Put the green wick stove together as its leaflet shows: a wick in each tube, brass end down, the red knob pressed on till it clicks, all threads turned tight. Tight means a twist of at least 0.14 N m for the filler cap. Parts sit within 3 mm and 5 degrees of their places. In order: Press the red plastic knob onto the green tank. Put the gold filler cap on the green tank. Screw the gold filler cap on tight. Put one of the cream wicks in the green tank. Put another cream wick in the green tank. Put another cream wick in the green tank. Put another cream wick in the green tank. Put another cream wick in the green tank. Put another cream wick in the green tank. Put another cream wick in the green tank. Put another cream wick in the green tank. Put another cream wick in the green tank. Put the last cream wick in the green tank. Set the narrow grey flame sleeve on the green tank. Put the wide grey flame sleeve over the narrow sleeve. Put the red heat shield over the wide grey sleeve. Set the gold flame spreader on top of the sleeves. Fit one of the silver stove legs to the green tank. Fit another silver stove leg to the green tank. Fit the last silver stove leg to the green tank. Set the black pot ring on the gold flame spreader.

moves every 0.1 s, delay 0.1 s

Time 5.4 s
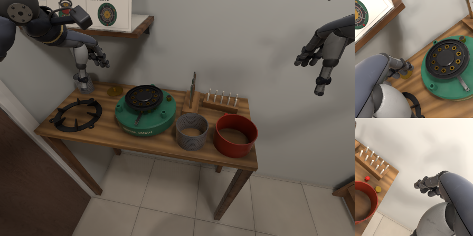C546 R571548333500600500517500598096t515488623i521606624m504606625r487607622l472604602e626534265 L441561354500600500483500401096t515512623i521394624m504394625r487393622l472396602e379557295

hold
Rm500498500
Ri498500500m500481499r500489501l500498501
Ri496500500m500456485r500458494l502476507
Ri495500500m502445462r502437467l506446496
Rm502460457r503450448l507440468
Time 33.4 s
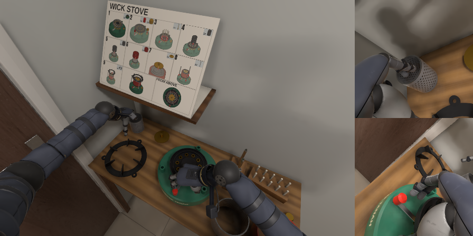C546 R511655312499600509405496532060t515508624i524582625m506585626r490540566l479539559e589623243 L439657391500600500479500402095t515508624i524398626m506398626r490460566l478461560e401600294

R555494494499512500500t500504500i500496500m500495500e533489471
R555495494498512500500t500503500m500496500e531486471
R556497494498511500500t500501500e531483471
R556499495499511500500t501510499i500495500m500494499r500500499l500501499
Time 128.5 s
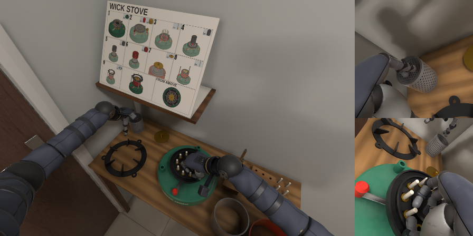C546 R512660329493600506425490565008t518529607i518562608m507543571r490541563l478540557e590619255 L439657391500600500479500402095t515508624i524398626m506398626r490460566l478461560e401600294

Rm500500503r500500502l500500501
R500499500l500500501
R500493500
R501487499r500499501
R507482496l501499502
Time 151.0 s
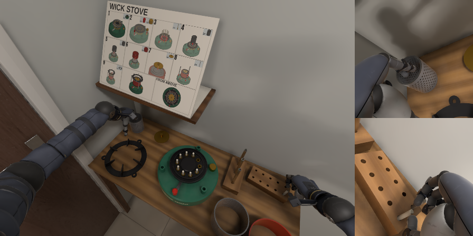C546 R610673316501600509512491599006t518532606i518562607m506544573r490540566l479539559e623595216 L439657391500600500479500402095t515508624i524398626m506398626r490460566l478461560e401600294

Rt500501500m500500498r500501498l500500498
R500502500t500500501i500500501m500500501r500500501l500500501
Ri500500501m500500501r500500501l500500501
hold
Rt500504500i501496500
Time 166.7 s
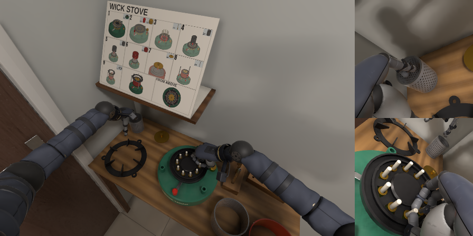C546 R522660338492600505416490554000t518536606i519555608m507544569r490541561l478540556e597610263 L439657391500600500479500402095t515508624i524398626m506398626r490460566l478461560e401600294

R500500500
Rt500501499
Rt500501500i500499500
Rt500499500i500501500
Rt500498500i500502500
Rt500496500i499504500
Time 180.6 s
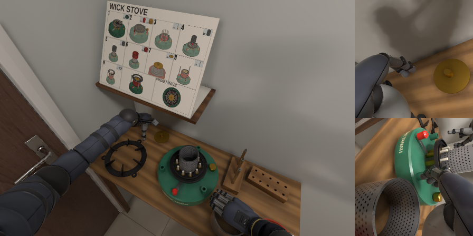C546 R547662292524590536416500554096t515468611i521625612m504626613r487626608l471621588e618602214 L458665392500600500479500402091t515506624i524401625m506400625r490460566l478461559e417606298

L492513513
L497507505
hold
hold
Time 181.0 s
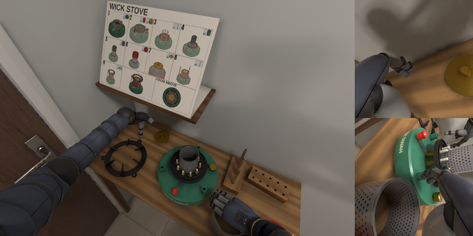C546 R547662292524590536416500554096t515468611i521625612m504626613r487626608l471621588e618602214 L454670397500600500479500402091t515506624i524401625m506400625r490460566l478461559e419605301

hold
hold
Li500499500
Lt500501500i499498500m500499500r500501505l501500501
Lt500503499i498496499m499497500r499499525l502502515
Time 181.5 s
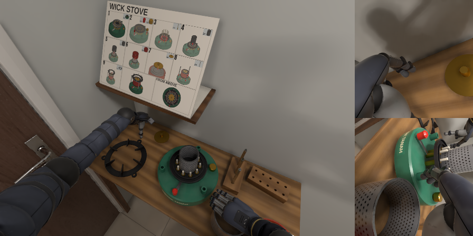C546 R547662292524590536416500554096t515468611i521625612m504626613r487626608l471621588e618602214 L454670397500600500479500402093t515507624i524399625m506400625r490460567l478461559e419605301

Lt500505499i498495499m498495500r498473550l499490538
Lt500505499i498496499m498495500r498440548l493459546
Lr499442527l491439527
Lr500466506l495451505
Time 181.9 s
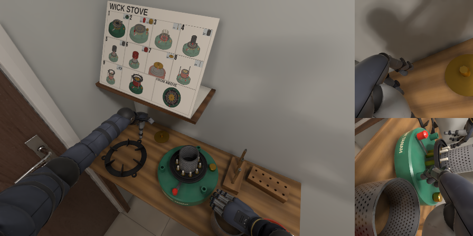C546 R547662292524590536416500554096t515468611i521625612m504626613r487626608l471621588e618602214 L454670397500600500479500402096t515512623i521394624m504394625r488405623l472413609e419605301

Lr500485498l499474494
Lr500491498l501491496
R500505499 Lt500487501i500508501m500508500r499506499l501521504
R499513498 Lt500484501i500512501m500512500r500511500l500521506
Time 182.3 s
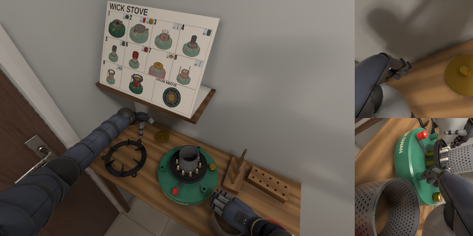C546 R547663292524590536416500554096t515468611i521625612m504626613r487626608l471621588e618603214 L454670397500600500479500402096t515509624i521397625m504396625r488397622l472404606e419605301

R499519498 Lt500486501i500513501m500512500r500512500l500506503
R499521498 Lt500488500i500512500m500512500r500511500l500502500
R500516499 Lt500486500i500512500m500512500r500511500l501506500
R500508500 Lt500487500i500511500m500512500r500512500l501512500
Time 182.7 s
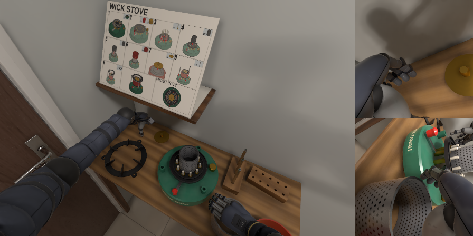C546 R547670291524590536416500554096t515468611i521625612m504626613r487626608l471621588e615605213 L454670397500600500479500402062t515490624i521414626m504413625r488414622l472419609e419605301

Lt500489500i500511500m500512500r500512500l500505500
Lt500492500i500511500m500512500r500511500l500504500
Lt500497500i500502500m500501500r500504500l500499500
Li500504500m500503500r500503500l500501500
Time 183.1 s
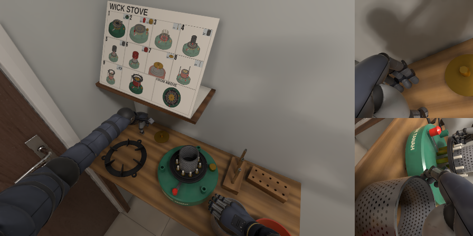C546 R547671291524590536416501554096t515468611i521625612m504626613r487626608l471621588e615605213 L454670397500600500479500402038t515479624i521426626m504426625r488427622l473425609e419605301

Ri500495504m500494504r500495504l501495505 Lt500496499i500504499l500501500
Lt501488497i500509498m500506499
Ri500495504m500494504r500495504l501495505 Lt500498500i500502500m500501500
Ri500494504m500495504r500495504l500495505 Lt501493499i500504500m500502499
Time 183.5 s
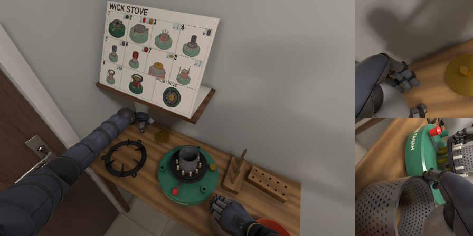C546 R547671291524590536416501554096t515468611i521620616m504620617r487621612l472615594e615605213 L454670397500600500479500402027t516472623i521432624m504429625r488428622l472426609e419605301

Ri500494504m500495504r500495503l500495504 Lt499506501i500497501m500500501
Ri500499500m500495503r500495503l500495504 Lt500505501
Rm500494503r500495503l500496503
Rm500494503r500496503l500496503
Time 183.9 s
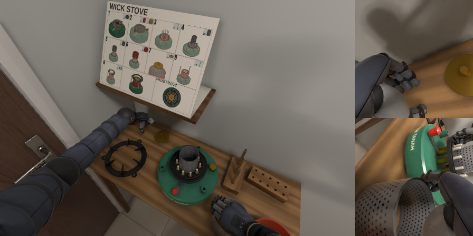C546 R547671291524590536416501554096t515468611i521617617m504613622r487614617l472608600e615605213 L454670397500600500479500402033t515477624i521429625m504429626r488428622l472426609e419605301

Rm500495503r500496503l500493504 Lt500501500i500499500m500500499
Rt501505504i500499501m500499500l500500499
R500499500t501507504i500498501m500501499l500502498
R500493500t501507504i500497501m500500499r500498501l500503498
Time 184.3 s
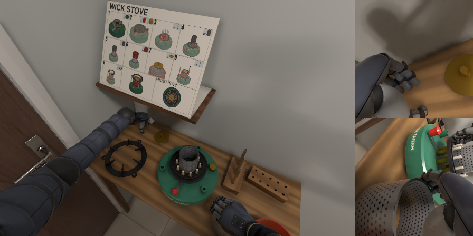C546 R547671291524590536416501554096t515471613i521616617m504612622r487611619l472606600e615605213 L454670397500600500479500402034t515478624i521429625m504429625r488428622l472426609e419605301

R500485501501499500500i500497501m500497500r500498501l500500501
R500478505501494500500t500505502i500497502m500496501r500497501l500498502
R500472510500489500500t500505502i500497502r500498501
R499463519500486500500t500506503i500496502m500497502r500498501l500498501
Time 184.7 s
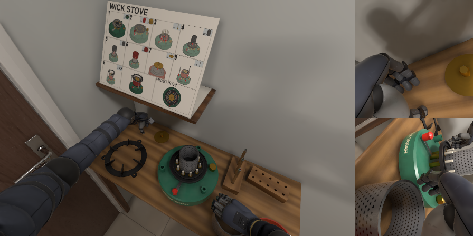C546 R546662293521590539412500547096t515478617i521613619m504608623r487608621l472606601e620601218 L454670397500600500479500402034t515478624i521429625m504429625r488428622l472426609e419605301

R499466520500489500500t500496499i500502500m500502501l500498501
R499482511t500502502i500500501m500498502r500495501l500497502
R499496502499499501500t500503502i500499501m500496501l500499501
Rt500504502i500495503m500495501r500495500l500499501 L500499499
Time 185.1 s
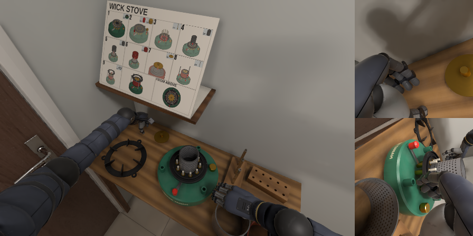C546 R546653298517590540408500538096t515480619i521612621m504606625r487604622l472603603e624596225 L454670397500600500479500402034t515478624i521429625m504429625r488428622l472426609e419605300

Ri500496503m500496501r500495500l500498501
Rt500501501i500496503m500494501r500496500l500497502
Rt500505503i500494503m500495500r500495500
Ri500494502r500495500l500499500
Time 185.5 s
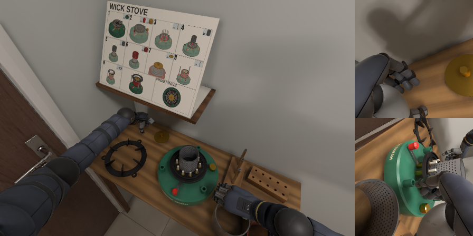C546 R546653298516590540408500538096t515483620i521607624m504600626r488598622l472600605e624596225 L454670397500600500479500402034t515478624i521429625m504429625r488428622l472426609e419605300

Rt500505503i500495502m500496500r500495500l501496502
Rt500505502i500496500m500495500r500495500l500495502
Rt500505502r500495500l500495502
Rt500505502i500497500m500496500r500495500l500497501
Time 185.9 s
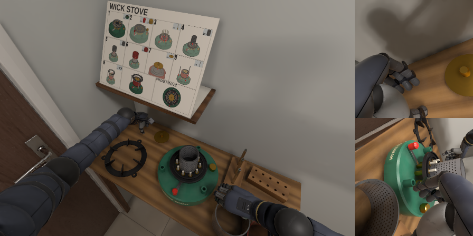C546 R546653299516590540408500538092t515489623i521599626m504594625r488591622l472594607e624596225 L454670397500600500479500402034t515478624i521429625m504429625r488428622l472426609e419605301

Ri500496500m500495500r500495500l500494502
Rt500505501i500495500m500495500r500495500l500490502
Rt500505500m500495500r500495500
Ri500496500m500495500r500495500l500495500
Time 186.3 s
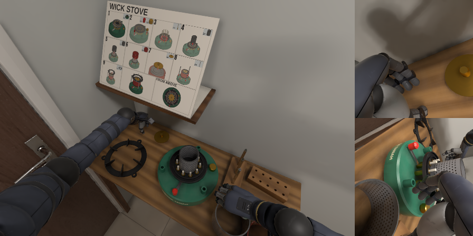C546 R546653298516590540408500538080t515495625i521594625m504589626r488585622l472584610e624596225 L454670397500600500479500402034t515478624i521429625m504429625r488428622l472426609e419605301

Rt500503500i500496500m500495500r500495500l500497500
Rt500504500i500496500m500495500r500495500l500496500
Rt500505500i501496500m500495500r500495500l500496500
Ri501496500m500495500r500495500l500496500
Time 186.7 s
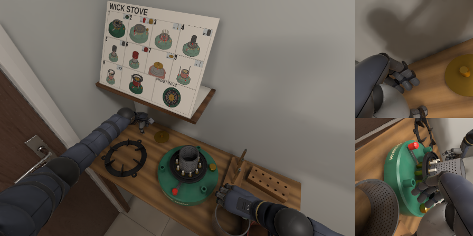C546 R546653298516590540408500538070t516500625i521589625m504582626r488579622l472579610e624596225 L454670397500600500479500402034t515478624i521429625m504429625r488428622l472426609e419605301

Rt499504500i500496500m500495500r500495500l500496500
Rt499504500i500495500m500495500r500495500l500496500
Rt500504500i500495500m500495500r500495500l500496500
Rt500504500i500495500m500494500r500495500l500496500
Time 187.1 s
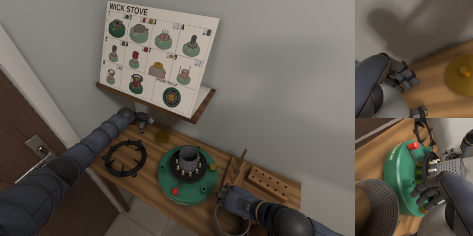C546 R546653298516590540408500538059t515505625i521583625m504576626r488572622l472574609e624596225 L454670397500600500479500402034t515478624i521429625m504429625r488428622l472426609e419605301

Rt500505500i500495500m500494500r500495500l500495500
Rt500505500i500495500m500494500r500495500l500495500
Rt500505500i500495500m500494500r500495500l500495500
Rt500506500i500495500m500494500r500495500l500495500
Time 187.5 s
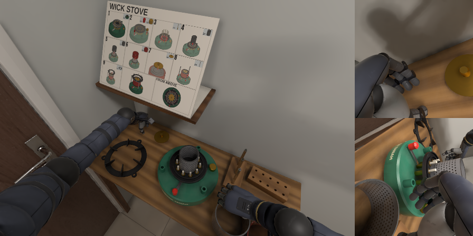C546 R546653298516590540408500538046t515511625i521577626m504568626r488566622l472568610e624596225 L454670397500600500479500402034t515478624i521429625m504429625r488428622l472426609e419605301

Rt500506500i500495500m500494500r500495500l500494500
Rt500507500i500495500m500494500r500495500l501494500
Rt500507500i500495500m500494500r500495500l501494500
Rt500507500i500494500m500494500r500495500l500494500
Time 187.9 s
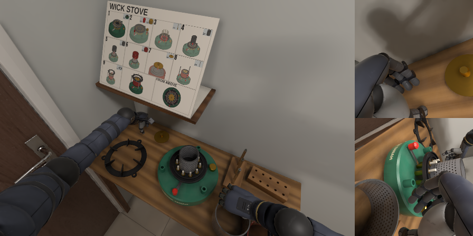C546 R546653298516590540408500538029t515520625i521569626m504560626r488559622l473560610e624596225 L454670397500600500479500402034t515478624i521429625m504429625r488428622l472426609e419605301

Rt500507500i500494500m500494500r500495500l500494500
Rt500507500i500494500m500494500r500495500l500494500
Rt500507500i500494500m500494500r500495500
Rt500507500i500494500r500496500
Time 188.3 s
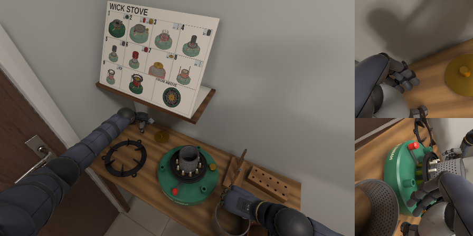C546 R546653298516590540408500538015t515527625i521563626m504553626r488553622l472554610e624596225 L454670397500600500479500402034t515478624i521429625m504429625r488428622l472426609e419605301

Rt500507500i500494500
Rt500507500i500494500
Rt500507500i500494500
Rt500501500i500501500m500508500r500509500l500506500
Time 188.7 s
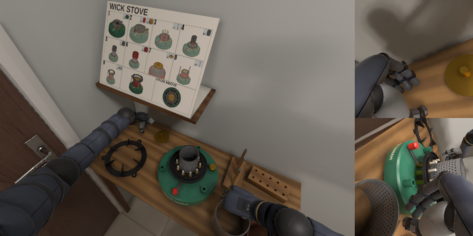C546 R546653298516590540408500538002t515536625i521555626m504551626r488551622l472553610e624596225 L454670397500600500479500402034t515478624i521429625m504429625r488428622l472426609e419605301

Rt500490500i500513500m500511499r500517501l500515500
Rt500481500i500518500m500522500r500524500l500519500
Rt500475500i500521500m500522500r500524500l501522501
Rt500474499i500527499m500524500r500525499l499524499
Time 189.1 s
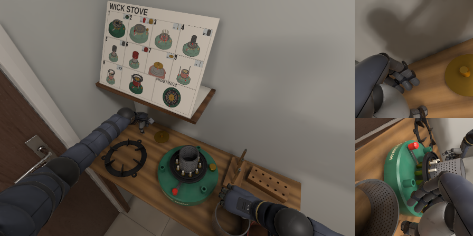C546 R546653298516590540408500538038t515519625i521572626m504572626r488576622l472574610e624596225 L454670397500600500479500402034t515478624i521429625m504429625r488428622l472426609e419605301

Rt500473499i500529499m500524500r500521501l499526495
Rt500475497i500525498m500526500r500527497l500521492
Rt500477493i500526491m500528494r500527492l500525485
Rt501477489i500519489m500529487r500523489l500521484
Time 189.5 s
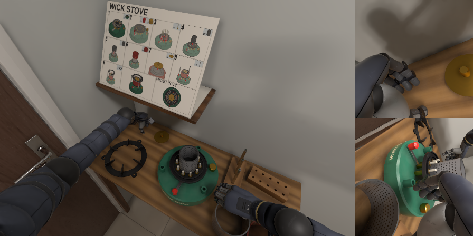C546 R546653298516590540408500538096t515487622i521607623m504605625r488609619l472605602e624596225 L454670397500600500479500402034t515478624i521429625m504429625r488428622l472426609e419605301

Rt500482489i500514490
Rt497490493i500510493r500509493l499508492
Rt499496496m500503497
R500499500m500501499
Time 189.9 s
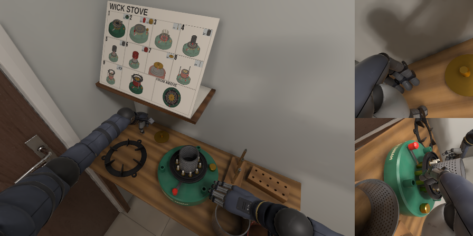C546 R546653298516590540408500538096t514469612i521624612m504625613r487625609l471621588e624596225 L454670397500600500479500402034t515478624i521429625m504429625r488428622l472426609e419605301

R500495500
R500490500
R500488499499501501500
R500490499497502502500
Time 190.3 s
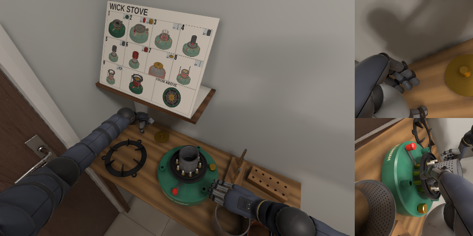C546 R546650298516591539408500539096t515468611i521624612m504625613r487626608l471621588e624595225 L454670397500600500479500402034t515478624i521429625m504429625r488428622l472426609e419605301

R501497497494503503500
R502505495492505504500
R503511493490506505500
R502515492488507507500
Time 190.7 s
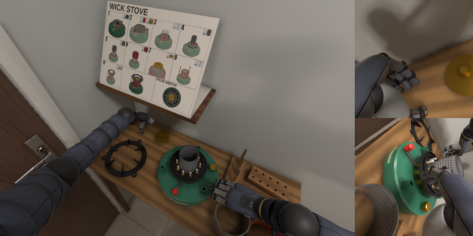C546 R546652295512596526411499546096t515468611i521624612m504625613r487626608l471621588e625594226 L454670397500600500479500402034t515478624i521429625m504429625r488428622l472426609e419605301

R502516493487508508500
R503517494487509508500
R503516494488508507500
R502514495489507506500
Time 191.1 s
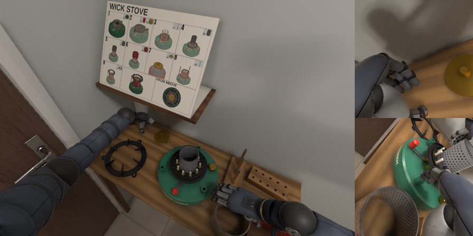C546 R547658292504600509417499555096t515468611i521624612m504625613r487626608l471621588e625594225 L454670397500600500479500402034t515478624i521429625m504429625r488428622l472426609e419605301

R501510496492505504500
R501507498495503503500
hold
R500501500
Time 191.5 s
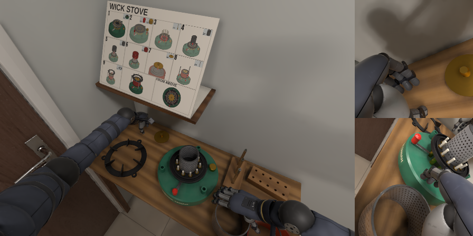C546 R547662291500600500420500560096t515468611i521624612m504625613r487626608l471621588e625594226 L454670397500600500479500402034t515478624i521429625m504429625r488428622l472426609e419605301

hold
hold
R500509500
R500517499
R500520499
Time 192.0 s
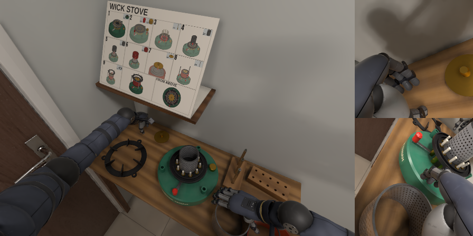C546 R547665291500600500420500560096t515468611i521624612m504625613r487626608l471621588e624596226 L454670397500600500479500402034t515478624i521429625m504429625r488428622l472426609e419605301

R501518500
R500512500
hold
hold
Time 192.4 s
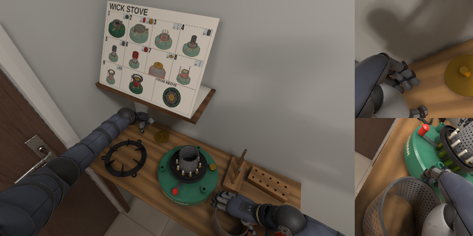C546 R547671291500600500420500560096t515468611i521624612m504625613r487626608l471621588e622598226 L454670397500600500479500402034t515478624i521429625m504429625r488428622l472426609e419605301

hold
Rt500505503i500495504m500495504r500496504l501498502
hold
Rt500504503i500495504m500495504r500496504l501498503
Rt500500501i500494504m500495504r500495504l501498502
Rt500496498i500494504m500495504r500494504l501498503
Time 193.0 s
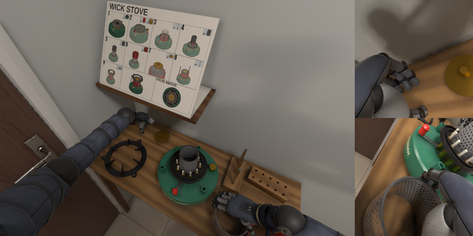C546 R547670291500600500420500560096t515473614i521619617m504619618r488621614l471619591e622598226 L454670397500600500479500402034t515478624i521429625m504429625r488428622l472426609e419605301

Ri500499501m500494504r500494504l500497503
Rt500497497m500494503r500494504l500496504
Rm500494503r500495503l500495505
Rt500504502i500495502m500498500r500495503l500493506
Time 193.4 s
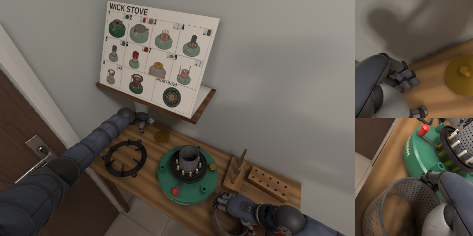C546 R547670291500600500420500560096t515468611i521618617m504614621r488614618l472614595e623598226 L454670397500600500479500402034t515478624i521429625m504429625r488428622l472426609e419605301

Rt500513507i500490504m500496500l500493505
Rt501521511i499485505m500493501
Rt500522509i499485505m500491502
R500497500t500519507i499484506m500487503r500499500l500499501
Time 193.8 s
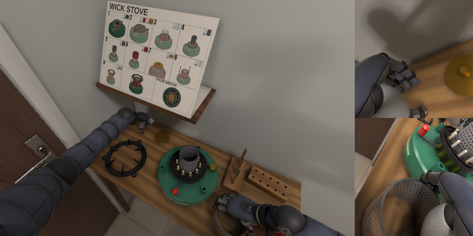C546 R547670291500600500420500560096t515476617i521613619m504612622r488610620l472607601e623598226 L454670397500600500479500402034t515478624i521429625m504429625r488428622l472426609e419605301

R500490500t500522507i499482507m500485504r500495501l500497502
R499477502i499481506
R498464505501500499500t497521506m501486503
R495454511502500498500r500494502
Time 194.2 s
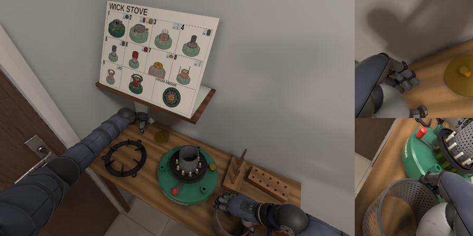C546 R547664291500600500420499560096t517477618i521612620m503611624r487607621l472604602e624595226 L454670397500600500479500402034t515478624i521429625m504429625r488428622l472426609e419605300

R491449516502500498500
R486447520502499498500t496520505
R481449522503499498500
R476452524503499498500t494519505m502485502
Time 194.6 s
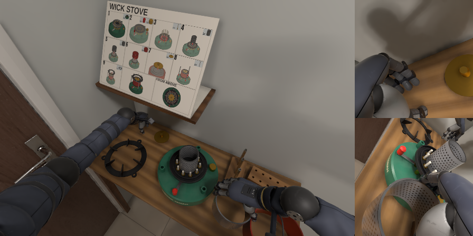C546 R543643299502600505419499559096t517477618i521613620m503611624r487607621l472604603e623595235 L454670397500600500479500402034t515478624i521429625m504429625r488428622l472426609e419605301

R471455524503499497500i500480506r501496501
R467458526504499497500t493518504
R464463527504500497500
R461469529504500497500
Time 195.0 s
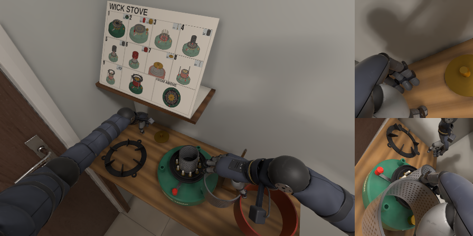C546 R528623311506599511419498558096t516477618i522613620m504611624r488608621l472604603e612601256 L454670397500600500479500402034t515478624i521429625m504429625r488428622l472426609e419605301

R458475530505499497500t494516504m501484502r500494502
R458483533505499497500
R461492534505499496500
R469499529505499497500
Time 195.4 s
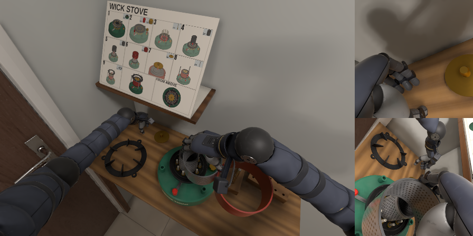C546 R513616323509598517418498557096t515477618i522613620m504611624r488608621l472604603e594601276 L454670397500600500479500402034t515478624i521429625m504429625r488428622l472426609e419605300

R480504520504499498500t495515504i498480506r501493502
R491505510503499499500
R498502503
R501500500
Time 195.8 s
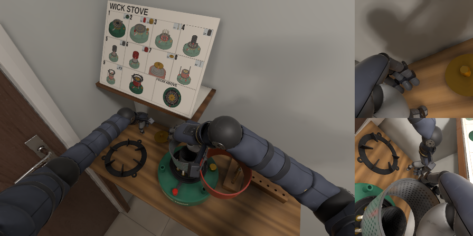C546 R506617331511597522417497556096t515477618i522613620m504611624r488607622l472604603e589602280 L454670397500600500479500402034t515478624i521429625m504429625r488428622l472426609e420605300

hold
hold
R502497497499500499500
R505494492
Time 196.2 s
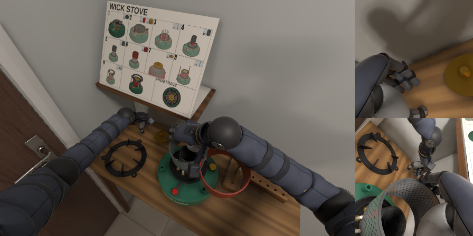C546 R506617331511597522417496556096t515477618i522613620m504611624r488607622l472604603e589602280 L454670397500600500479500402034t515478624i521429625m504429625r488428622l472426609e419605300

R510493486498500500500
R515495481497500500500t496516504i499479506m501483502r501492502
R520498478497499501500
R524501476497499501500
